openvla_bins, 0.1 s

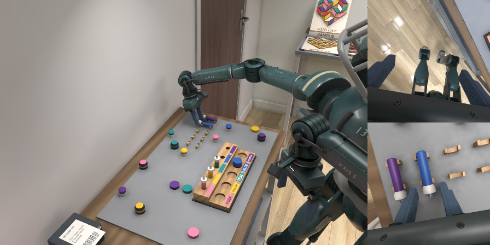R 72 -12 1573, 30 86 42, -44 52 -74, 38. L 270 188 826, 3 83 56, -28 -53 80, 110. Base. Camera 913, -3 -83 -56

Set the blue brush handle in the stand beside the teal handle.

128 130 129 128 128 128 87 128 128 128 128 128 128 255 128 128 128
